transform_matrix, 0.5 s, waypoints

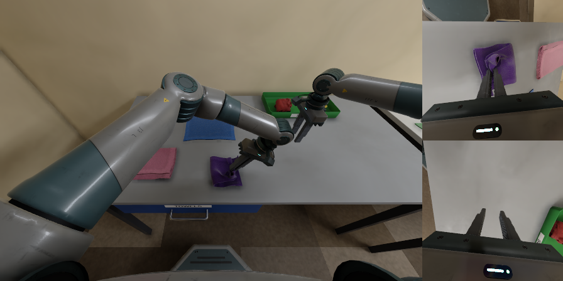R 607 -388 912, 0 0 -100, 100 0 0, 41. L 487 -103 834, 0 50 -87, 0 87 50, 8. Base. Head 0 49. Camera 134 -4 1424, 66 0 -75, 0 -100 0
right matrix: 0.000 1.000 -0.003 0.607 1.000 0.000 -0.002 -0.388 -0.002 -0.003 -1.000 0.912; gripper: 0.041
left matrix: -1.000 0.000 0.000 0.487 0.000 0.867 0.498 -0.103 0.000 0.498 -0.867 0.834; gripper: 0.008
base: 0.000 0.000 0.000
head: -0.001 0.851

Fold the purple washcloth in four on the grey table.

right matrix: 0.000 1.000 -0.004 0.607 1.000 0.000 -0.002 -0.388 -0.002 -0.004 -1.000 0.912
left matrix: -1.000 0.001 -0.002 0.487 0.000 0.866 0.499 -0.107 0.002 0.499 -0.866 0.835; gripper: 0.031
